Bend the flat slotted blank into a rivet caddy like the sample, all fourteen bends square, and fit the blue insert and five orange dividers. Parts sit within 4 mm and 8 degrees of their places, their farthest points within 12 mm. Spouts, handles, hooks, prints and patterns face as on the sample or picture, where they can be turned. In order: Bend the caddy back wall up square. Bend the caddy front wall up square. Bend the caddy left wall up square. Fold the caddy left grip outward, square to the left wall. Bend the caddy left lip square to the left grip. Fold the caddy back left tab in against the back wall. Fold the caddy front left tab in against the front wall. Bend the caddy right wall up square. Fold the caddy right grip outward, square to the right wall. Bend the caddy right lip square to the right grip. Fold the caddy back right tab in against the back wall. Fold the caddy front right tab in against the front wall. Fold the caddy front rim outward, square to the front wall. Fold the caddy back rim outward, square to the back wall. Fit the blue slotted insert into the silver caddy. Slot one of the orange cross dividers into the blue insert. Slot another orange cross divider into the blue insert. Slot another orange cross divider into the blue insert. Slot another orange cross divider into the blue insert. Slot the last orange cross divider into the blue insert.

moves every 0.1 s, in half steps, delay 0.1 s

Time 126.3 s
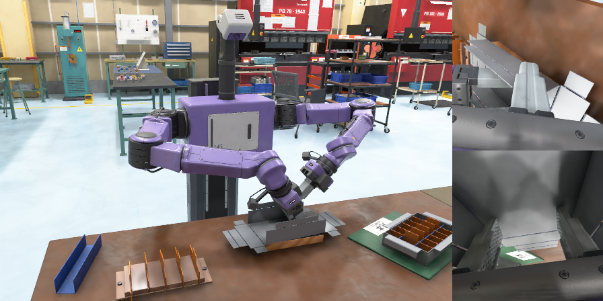C519 R556630474548586518464500593068e447577474 L554623492433570476566571526000e632569576

hold
hold
L501508496
L500508506
L519502517
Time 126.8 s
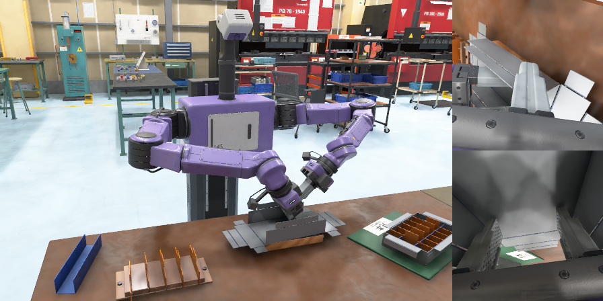C519 R556630474548586518464500593068e447577474 L554623492434571475566571526000e632569577

L543492525
L572486523499500498500
L586486513502500495500e507514553
L590496491506500483500
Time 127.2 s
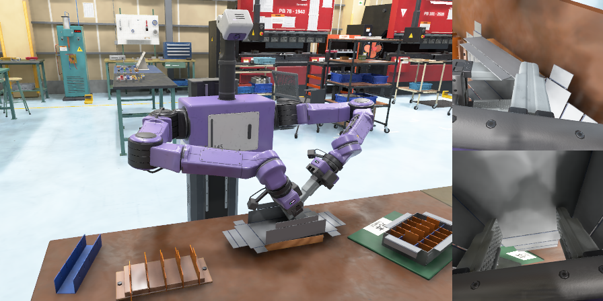C519 R556630474548586518464500593068e446577474 L562621496434571474566571526000e633570583

L589508470513500472536
L586518450516500462500
L581524441517500460500
L569530445514500463500
